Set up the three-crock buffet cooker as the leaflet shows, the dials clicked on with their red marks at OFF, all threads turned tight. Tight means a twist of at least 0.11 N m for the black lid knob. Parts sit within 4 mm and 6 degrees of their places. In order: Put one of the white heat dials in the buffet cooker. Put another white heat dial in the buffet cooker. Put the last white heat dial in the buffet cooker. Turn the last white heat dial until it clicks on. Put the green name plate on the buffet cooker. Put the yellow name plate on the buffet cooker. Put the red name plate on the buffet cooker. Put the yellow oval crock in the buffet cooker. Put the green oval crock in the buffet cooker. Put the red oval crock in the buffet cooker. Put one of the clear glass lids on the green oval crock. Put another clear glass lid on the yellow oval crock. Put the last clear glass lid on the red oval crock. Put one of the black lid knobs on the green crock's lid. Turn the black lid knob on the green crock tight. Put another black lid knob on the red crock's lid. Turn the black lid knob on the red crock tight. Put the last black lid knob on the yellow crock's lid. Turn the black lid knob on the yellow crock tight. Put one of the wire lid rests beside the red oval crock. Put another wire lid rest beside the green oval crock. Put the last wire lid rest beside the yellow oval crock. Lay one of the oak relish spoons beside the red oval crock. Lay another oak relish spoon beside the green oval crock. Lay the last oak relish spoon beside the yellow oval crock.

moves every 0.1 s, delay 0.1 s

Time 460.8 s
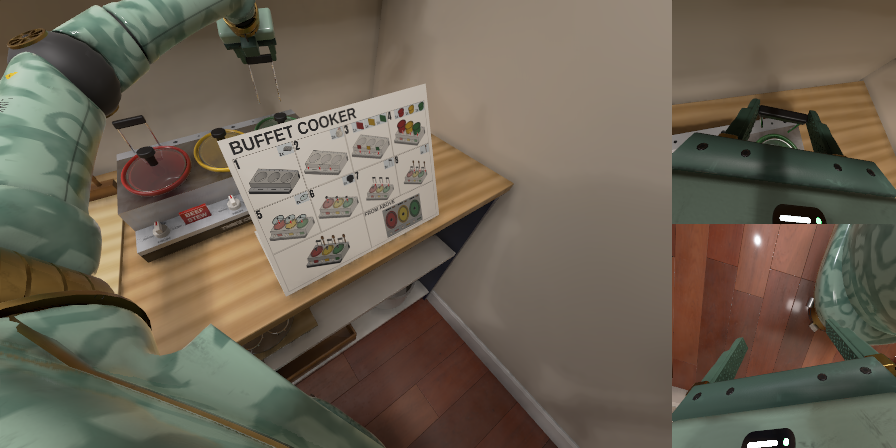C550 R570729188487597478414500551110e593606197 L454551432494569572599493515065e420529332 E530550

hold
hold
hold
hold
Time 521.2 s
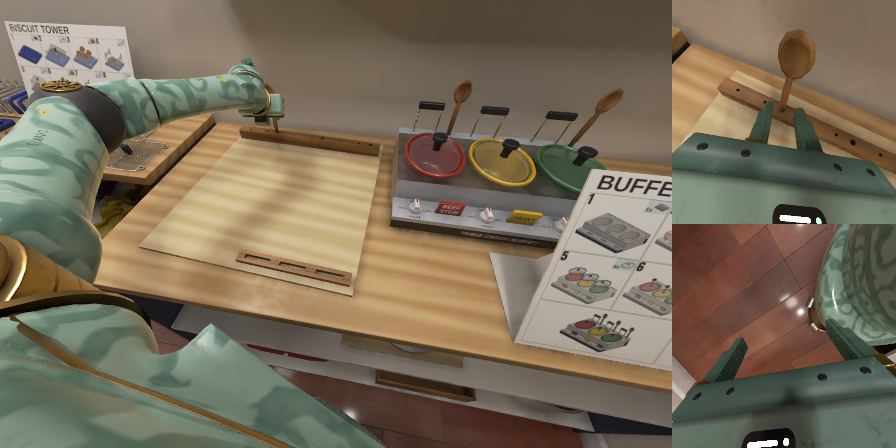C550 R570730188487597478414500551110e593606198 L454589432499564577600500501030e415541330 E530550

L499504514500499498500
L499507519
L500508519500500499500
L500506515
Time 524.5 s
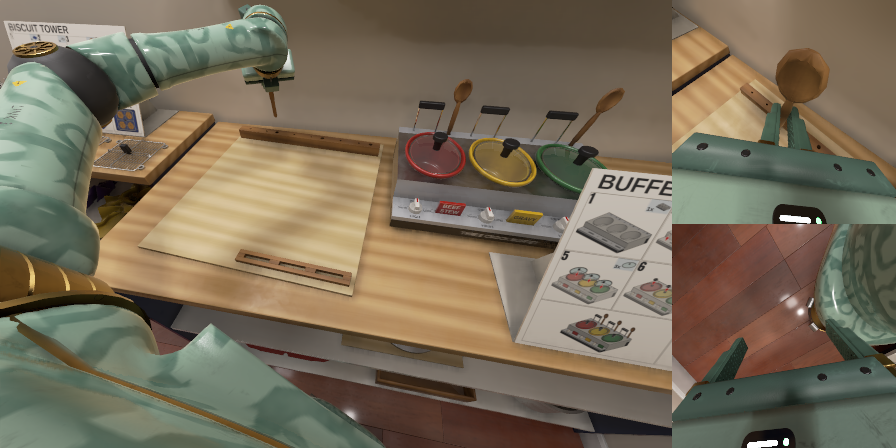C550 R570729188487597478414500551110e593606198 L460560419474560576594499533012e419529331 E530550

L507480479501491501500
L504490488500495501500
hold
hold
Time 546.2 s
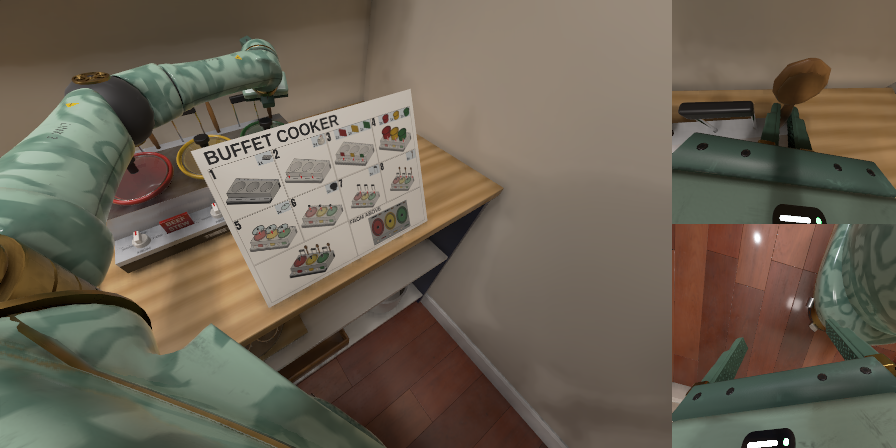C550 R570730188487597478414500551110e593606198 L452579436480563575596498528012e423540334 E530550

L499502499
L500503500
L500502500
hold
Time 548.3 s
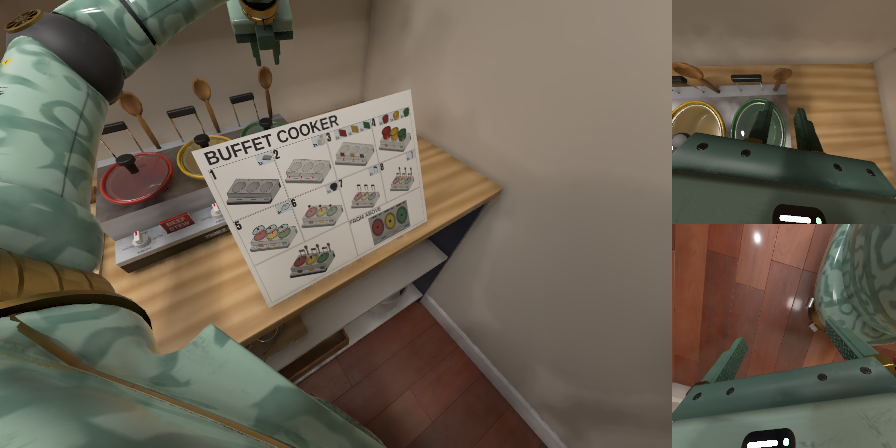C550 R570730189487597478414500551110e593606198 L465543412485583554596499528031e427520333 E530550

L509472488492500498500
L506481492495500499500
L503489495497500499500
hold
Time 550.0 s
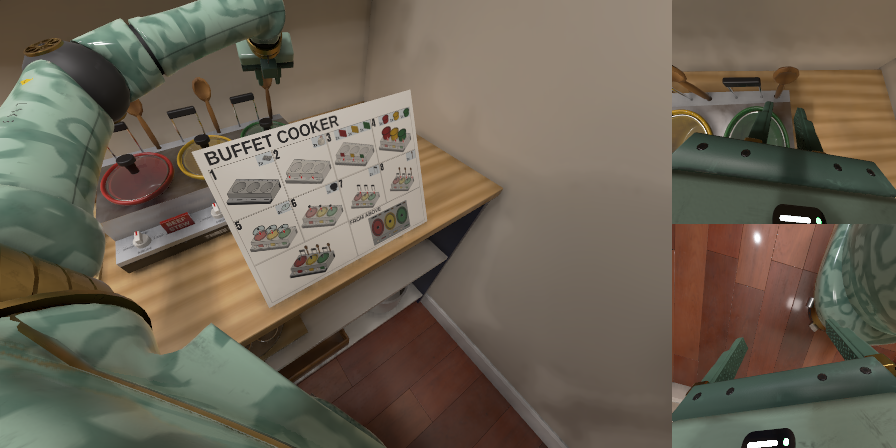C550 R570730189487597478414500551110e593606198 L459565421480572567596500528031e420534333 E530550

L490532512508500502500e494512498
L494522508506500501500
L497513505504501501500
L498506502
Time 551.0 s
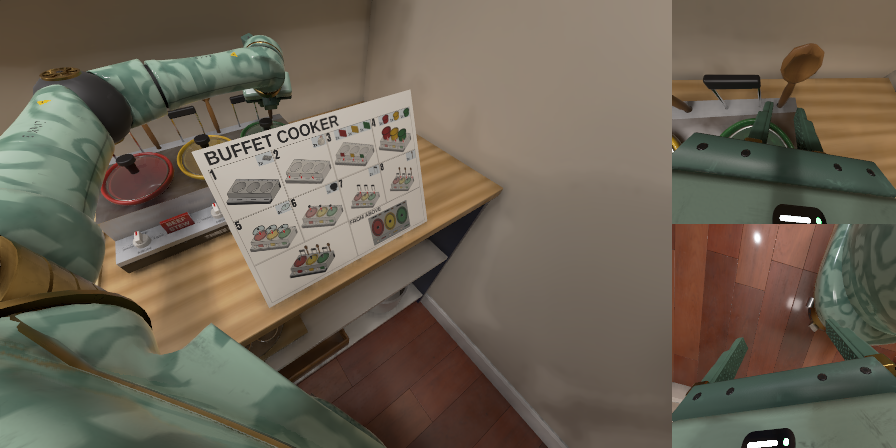C550 R570730189487597478414500551110e593606198 L456576426479564574596500528031e419538332 E530550

L495508517500500499500
L494507518
L495505515
L496503510
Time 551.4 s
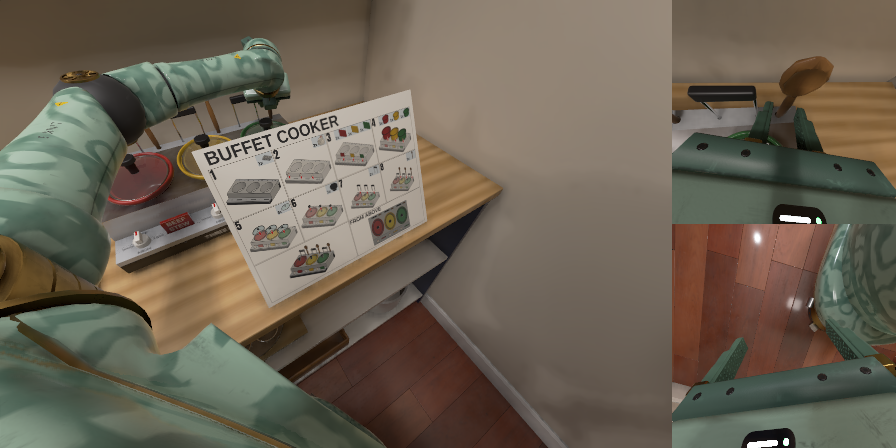C550 R570730189487597478414500551110e593606198 L454579433479565573596498528031e424540334 E530550

L498501505
hold
hold
L500499499500500500494
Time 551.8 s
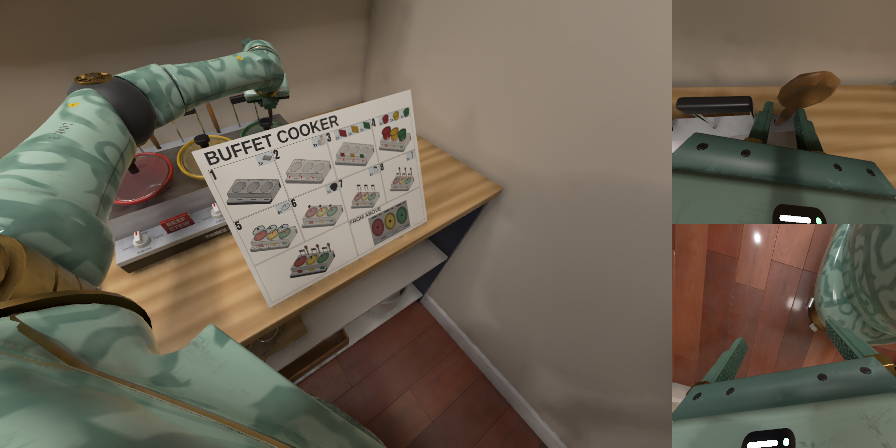C550 R570730189487597478414500551110e593606198 L453580435480565573596498528031e425540334 E530550

hold
hold
L500499500500500500494
hold
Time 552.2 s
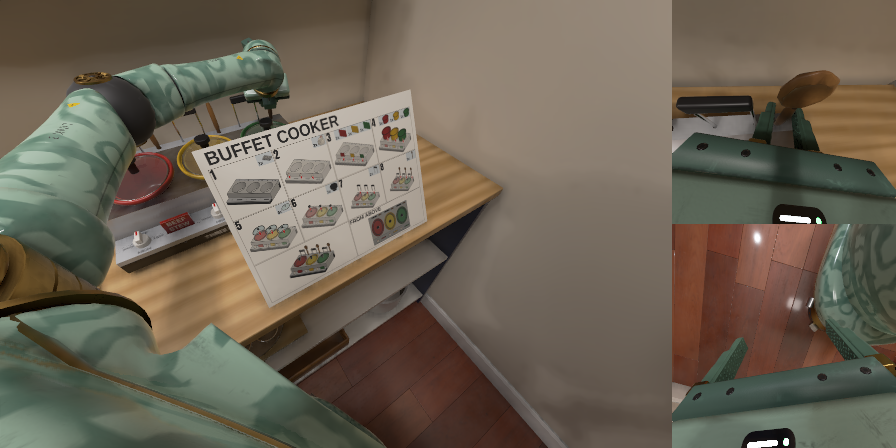C550 R570730189487597478414500551110e593606198 L453580435479565573596499528019e425540334 E530550

L500499500500500500494
hold
L500500499500500499496
hold
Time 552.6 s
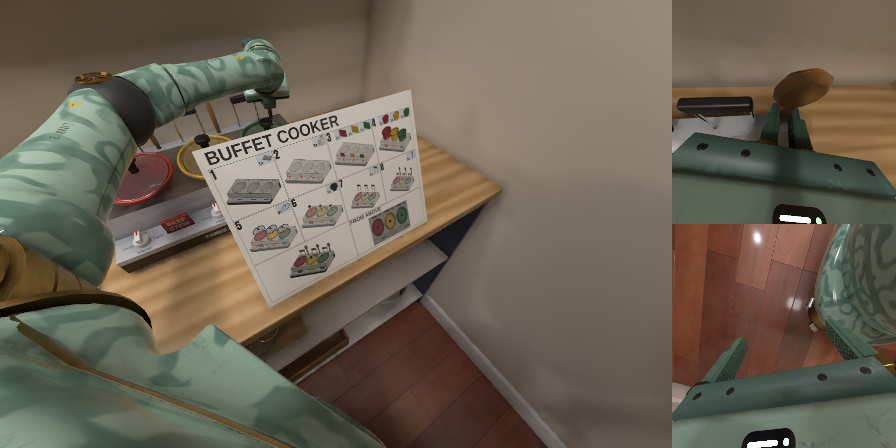C550 R570730189487597478414500551110e593606198 L453580435479565573596498528012e425540334 E530550

L501499499501500500496
hold
hold
hold
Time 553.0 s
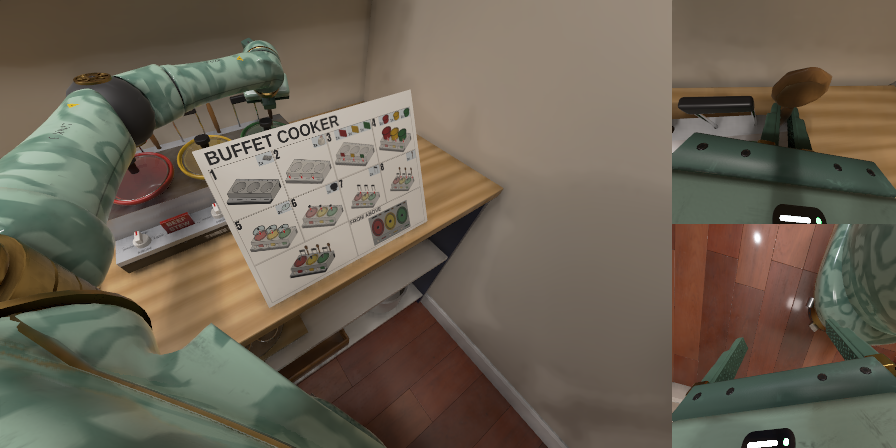C550 R570730189487597478414500551110e593606198 L453580435479564574596499528012e424540334 E530550

L499498500498500499500
L498497501497500498500
L498497501
L497499501499500499500
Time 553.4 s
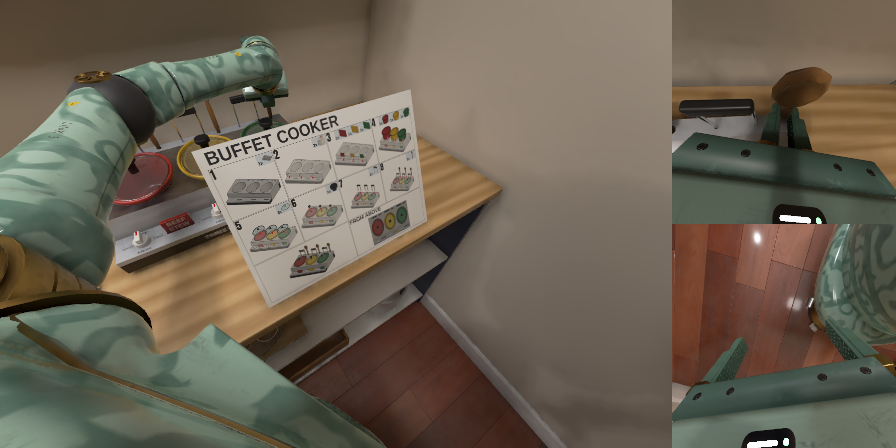C550 R570730189487597478414500551110e593606198 L452579436480567572596498528012e425540335 E530550

L498502500499500500500
L499503500
hold
hold
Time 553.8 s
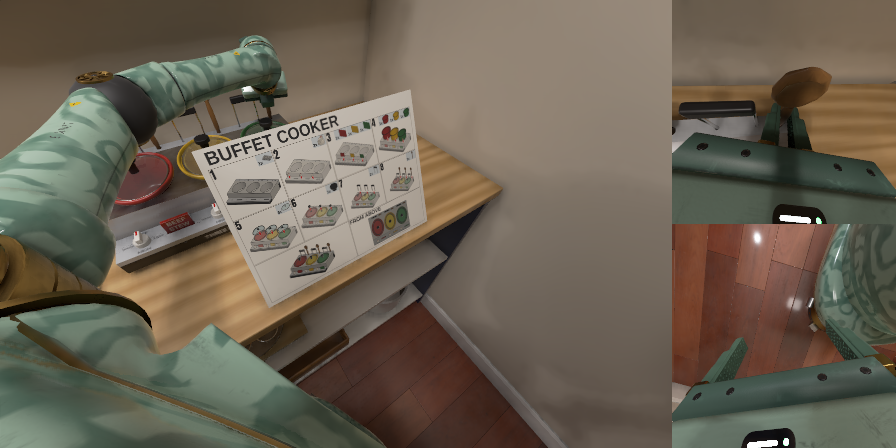C550 R570730189487597478414500551110e593606198 L452580436480567571596498528012e425540335 E530550

L499500499500500500510
L499500499500500500504
hold
L500500500
hold
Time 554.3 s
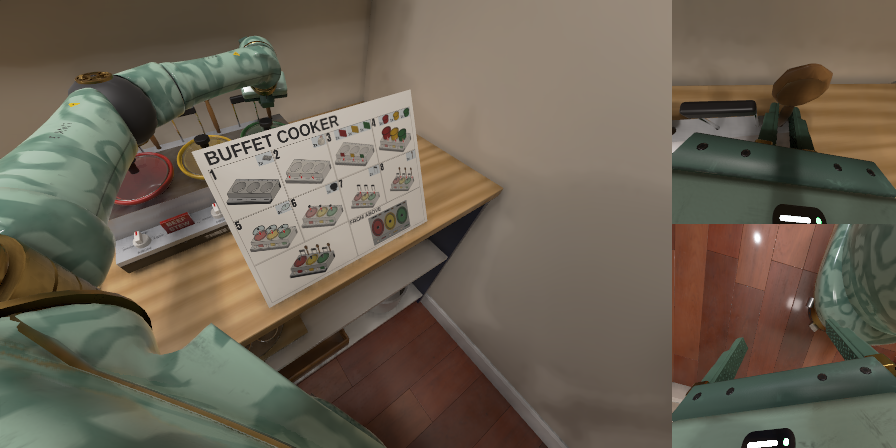C550 R570730189487597478414500551110e593606198 L452580436480567571596498528016e425540335 E530550

hold
hold
hold
hold
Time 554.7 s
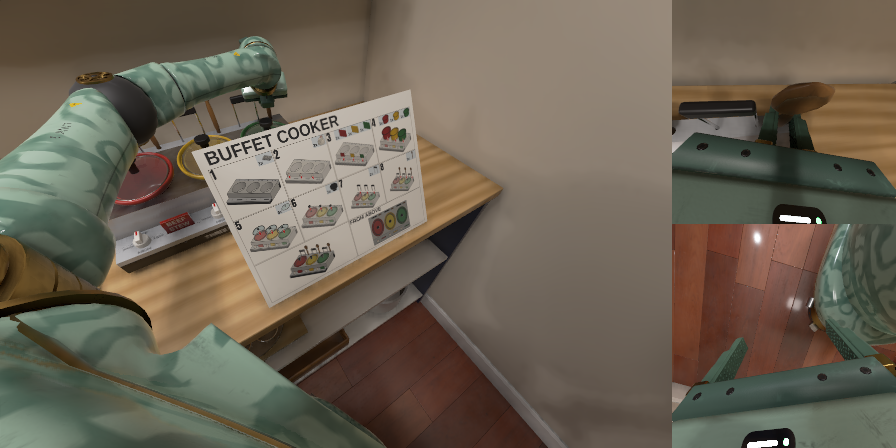C550 R570730189487597478414500551110e593606198 L452580436480567571596498528016e425540335 E530550

L500499500500500500515
hold
hold
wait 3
L501497494
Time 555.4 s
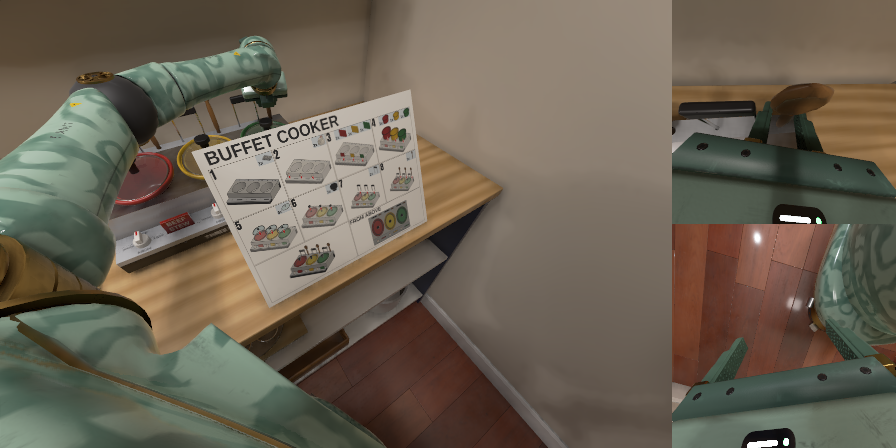C550 R570730189487597478414500551110e593606198 L452580436480567571596498528031e425540335 E530550

L504492485
L508485477499500500500
L512478470497500499500
L515472468495500498500e488485495
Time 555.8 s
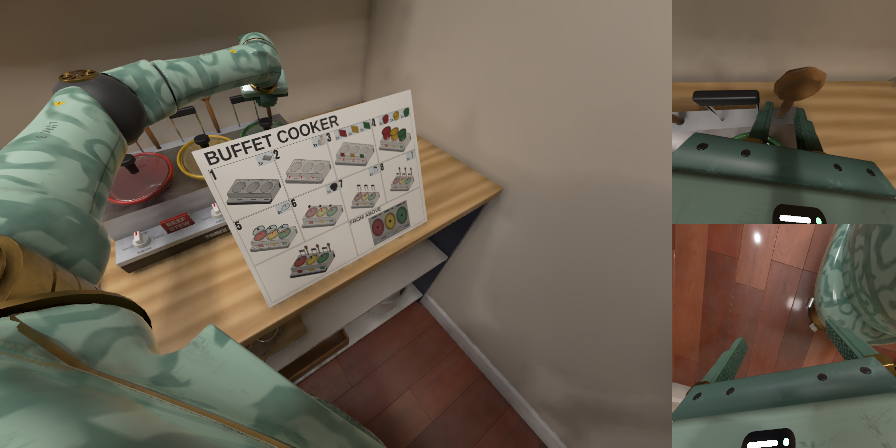C550 R570730189487597478414500551110e593606198 L454576428481568571596498528031e419538332 E530550

L518467470492500498500e499481499
L520465472490500498500e507480502
L521463472489500497500
L521464472489499497500
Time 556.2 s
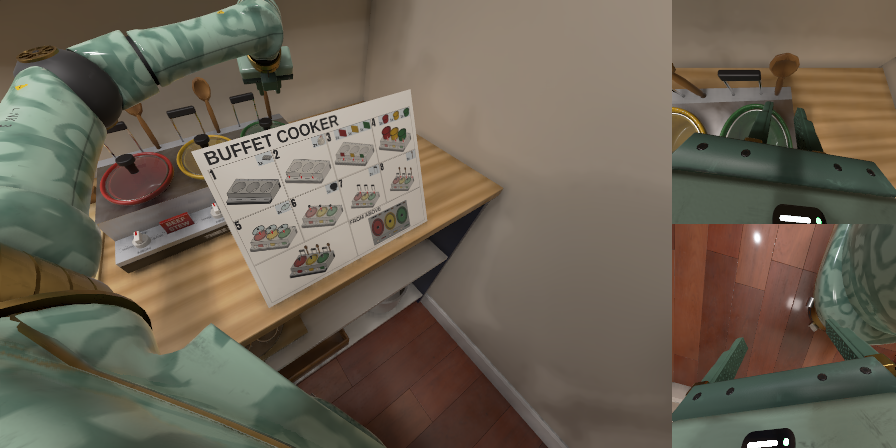C550 R570730189487597478414500551110e593606198 L462562416483576563596498528031e420530332 E530550

L521463471489499498500
L520466473489500498500
L516471478491500498500
L512478483493500498500
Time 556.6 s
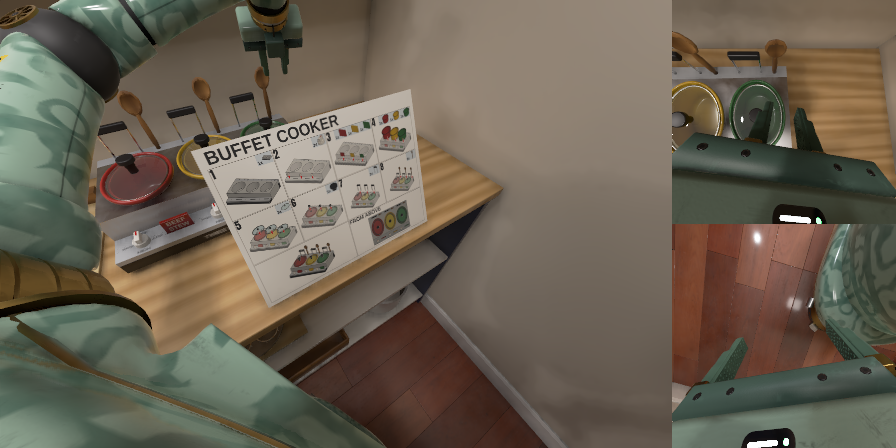C550 R570730189487597478414500551110e593606198 L470547404486585550596499528031e425521332 E530550

L508485488495500499500
L505491493
L502496497
hold
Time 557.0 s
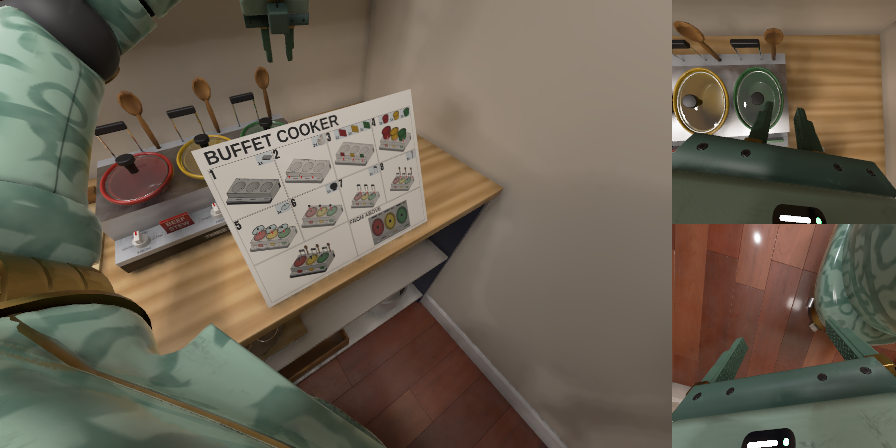C550 R570730189487597478414500551110e593606198 L473542400487588546596500528031e427518332 E530550

hold
hold
hold
L496508506502500501500
L490517512505500501500
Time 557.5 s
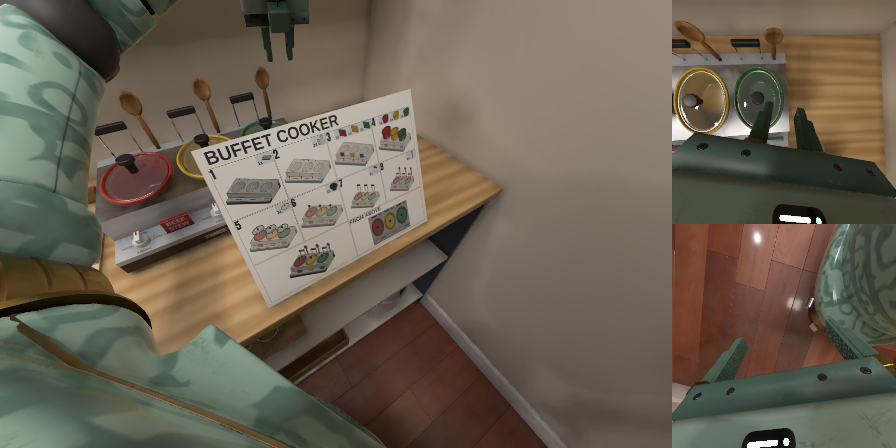C550 R570730189487597478414500551110e593606198 L473543401486587547596500528031e427519333 E530550

L485526519507500502500
L483530523510500503500
L481534525511500503500
L480536525512501503500
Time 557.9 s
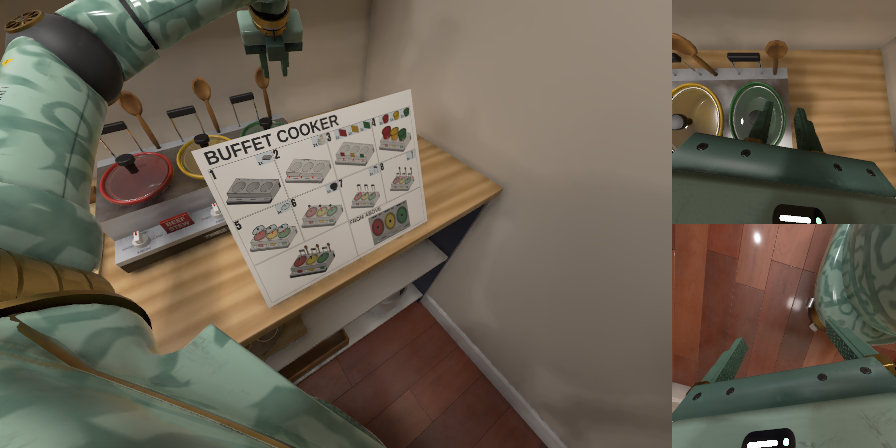C550 R570730188487597478414500551110e593606198 L466556410483580557596500529031e422528333 E530550

L479536526512501504500
L481534525512500504500
L483530522510500503500e492513497
L487524517508501502500
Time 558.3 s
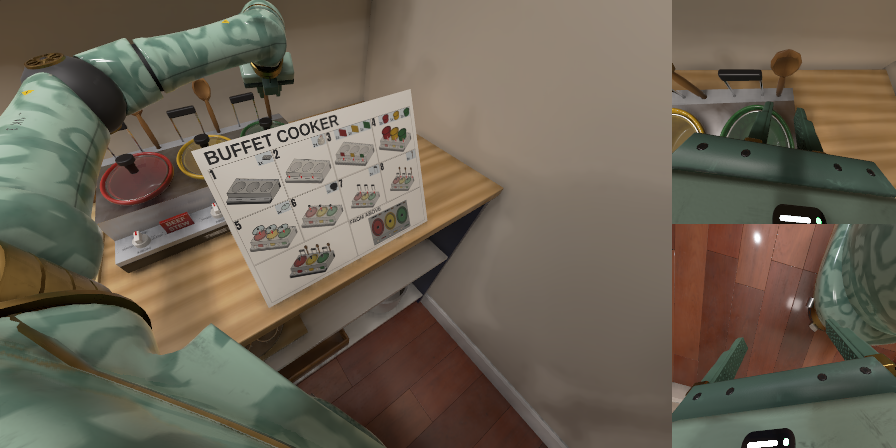C550 R570729188487597478414500551110e593606198 L458570421479569569596500529031e418535332 E530550

L490517512506501502500
L493510507504500501500
L497505503
L499501501
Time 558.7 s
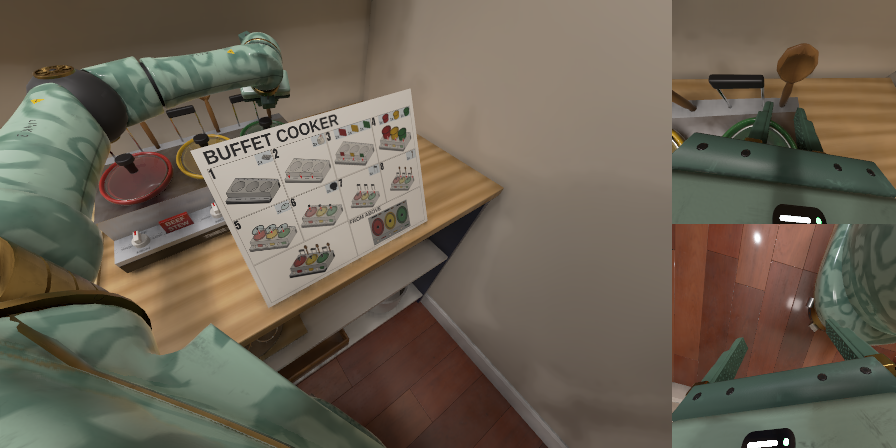C550 R570729188487597478414500551110e593606198 L455575425478565573596500528031e417538332 E530550

hold
hold
hold
L498502506501501499500
L496505512
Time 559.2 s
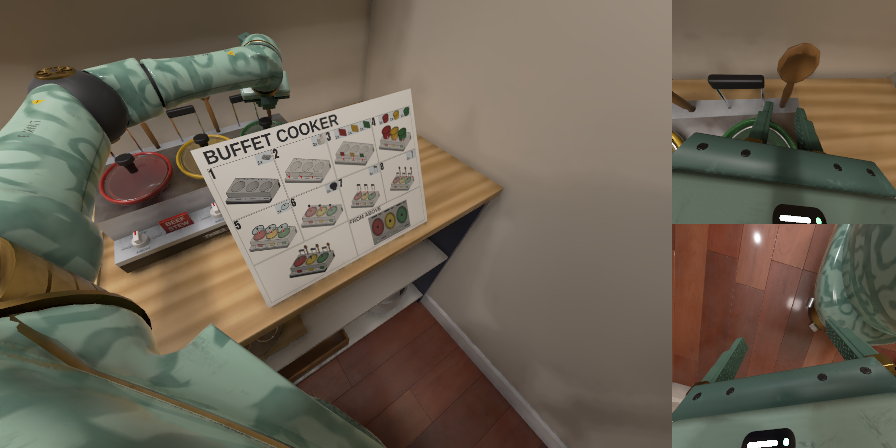C550 R570729188487597478414500551110e593606198 L454576426479564574596499528031e417538332 E530550

L495507517500500499500
L495507518
L496505514
L497503509
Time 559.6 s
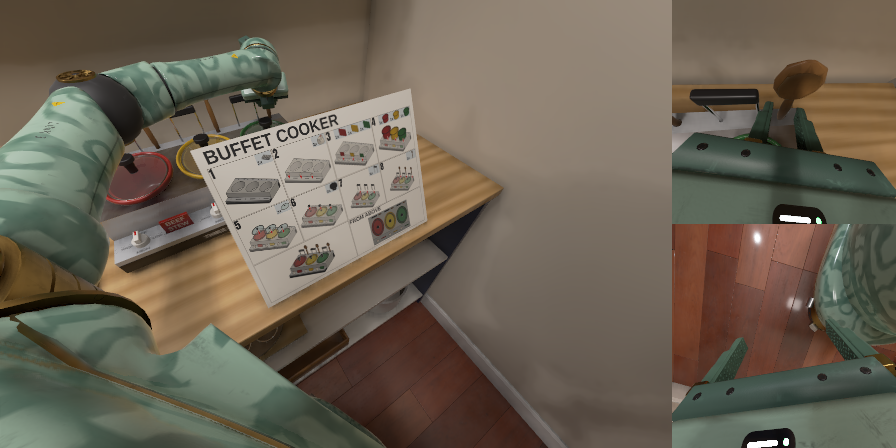C550 R570729188487597478414500551110e593606198 L452579433480565573596498528031e422540333 E530550

L498501505
hold
hold
hold
L500499499500500500494
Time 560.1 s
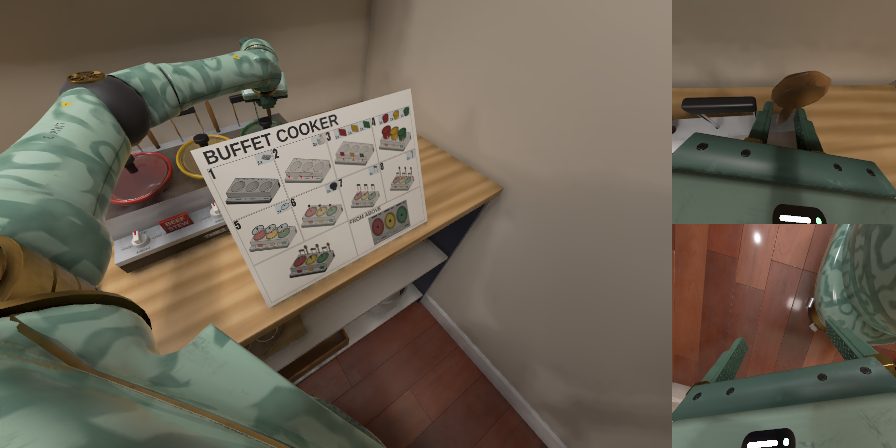C550 R570729188487597478414500551110e593606198 L452579435480564574596498528031e423540334 E530550

hold
hold
L499500500500500500494
hold
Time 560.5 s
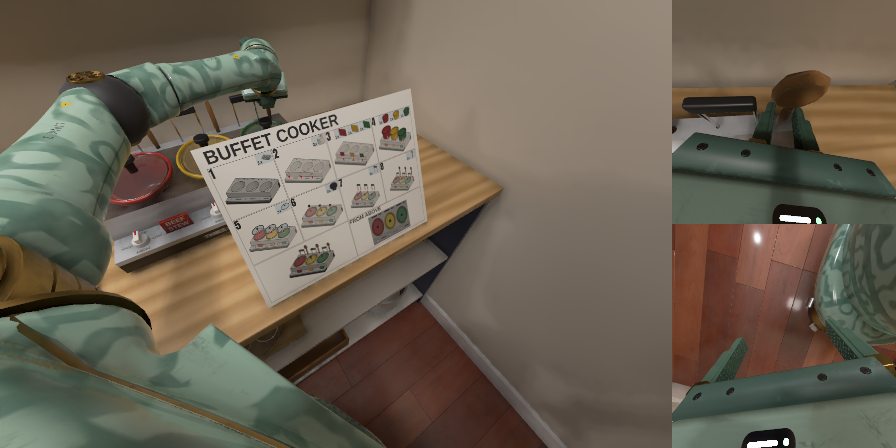C550 R570729188487597478414500551110e593606198 L452579434480565574596498528018e423540334 E530550

L500500500500500500494
hold
L500499499500500500496
hold
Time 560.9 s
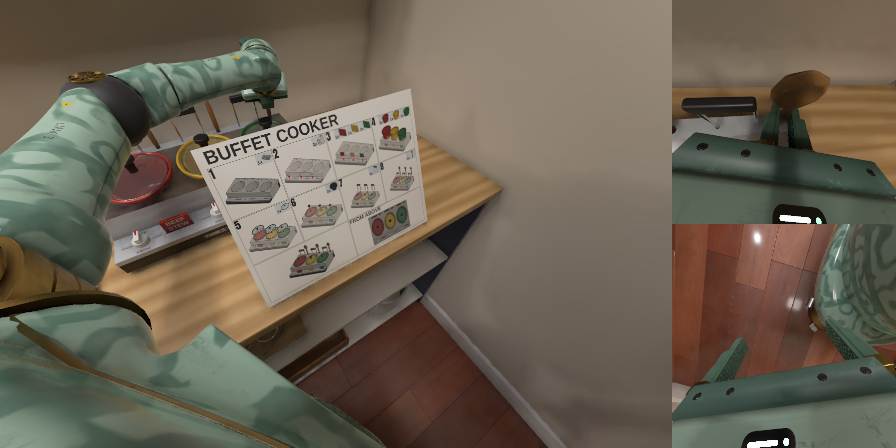C550 R570729188487597478414500551110e593606198 L452579435480565574596498528012e423540334 E530550

L500499499500500500496
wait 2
L500497500499500499500
L500496500498500499500
L500497500497500499500
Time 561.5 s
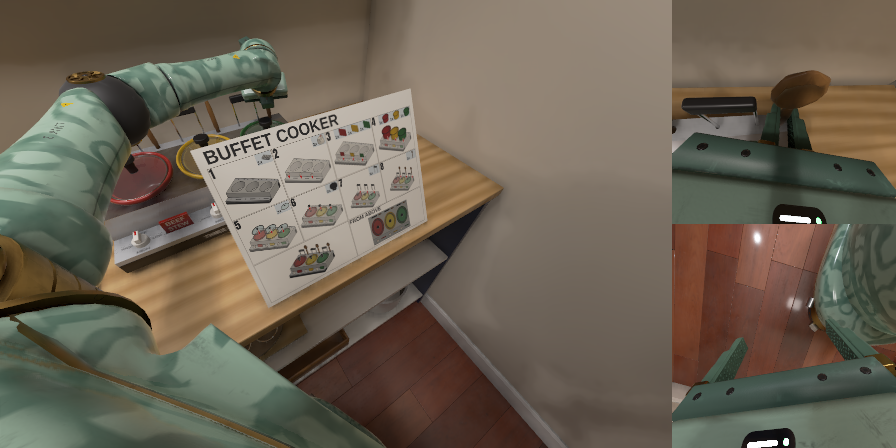C550 R570729188487597478414500551110e593606198 L452579435480565573596498528012e423540334 E530550

hold
L500500500
L500501500
L500502499
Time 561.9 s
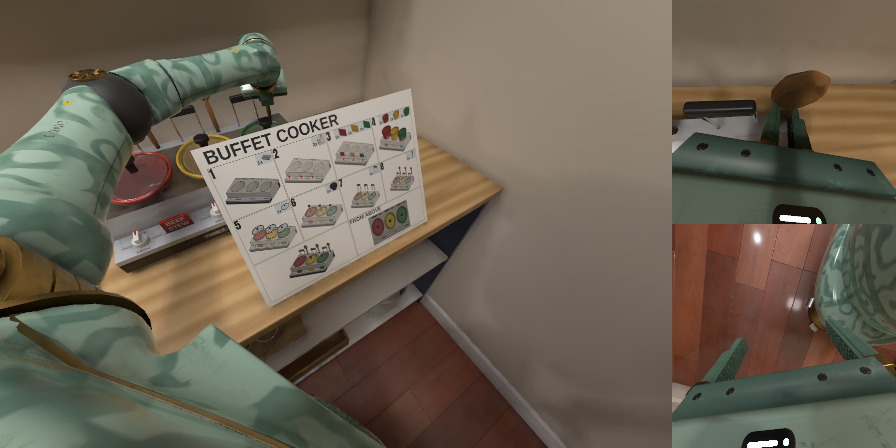C550 R570729188487597478414500551110e593606198 L452579435481567572596498528012e424539334 E530550

hold
hold
hold
L500500499499500500510
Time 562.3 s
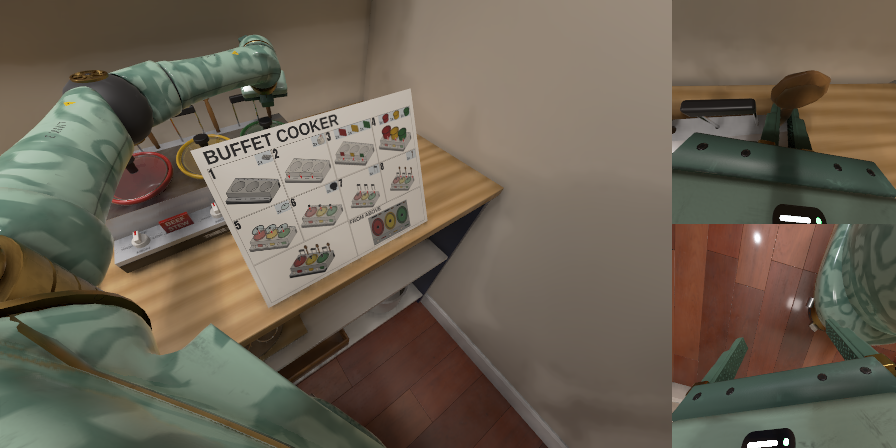C550 R570729188487597478414500551110e593606198 L452579435481567572596498528012e424540334 E530550

L500500499499500500504
L500499500
hold
hold
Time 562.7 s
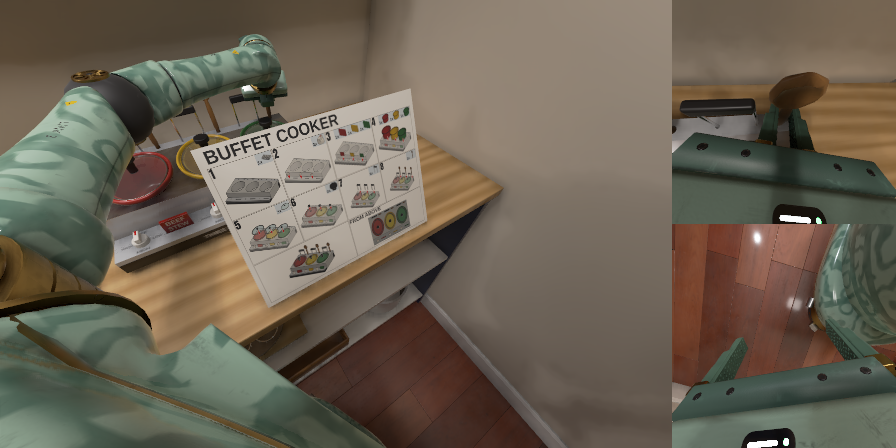C550 R570729188487597478414500551110e593606198 L452579435481567571596498528016e425540334 E530550

hold
L500499499500500499515
hold
hold
hold
